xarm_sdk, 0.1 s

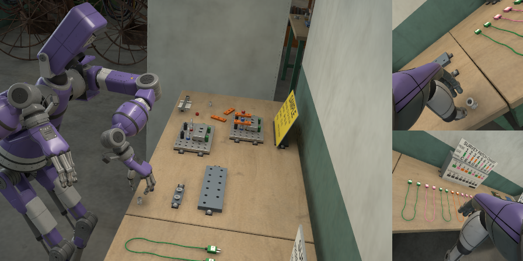R 375 -406 318, 0 0 -100, 92 -38 0, 96, tips 15 -12 123, 21 106 124, 4 106 125, -13 107 122. L 468 -89 58, 0 0 -100, -98 -17 0, 30, tips 15 -24 124, 24 -69 125, 6 -69 126, -10 -41 66. Base. Camera 963 -1136 954, -24 84 -48, 95 31 7
right.set_servo_cartesian([374.9, -406.3, 318.4, 180.0, -0.2, 67.5])
right.set_gripper_position(850)
right.move_thumb(15.0, -12.1, 123.1)
right.move_index(21.1, 105.7, 124.2)
right.move_middle(4.0, 106.3, 125.3)
right.move_ring(-12.5, 106.7, 121.6)
left.set_servo_cartesian([468.1, -88.9, 57.8, 180.0, 0.1, -80.1])
left.set_gripper_position(266)
left.move_thumb(14.9, -23.9, 124.2)
left.move_index(23.8, -68.8, 125.4)
left.move_middle(6.4, -69.3, 125.5)
left.move_ring(-10.1, -40.5, 66.1)
base.move(0.0, 0.0, 0.0)

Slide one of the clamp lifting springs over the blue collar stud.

right.move_thumb(14.9, -12.0, 123.1)
left.set_servo_cartesian([468.6, -90.9, 54.8, 180.0, 0.1, -80.1])
left.move_thumb(15.3, -24.0, 124.7)
left.move_index(23.9, -68.9, 125.5)
left.move_middle(6.1, -69.4, 125.3)
left.move_ring(-9.4, -40.5, 66.2)
base.move(0.2, 0.0, 0.0)
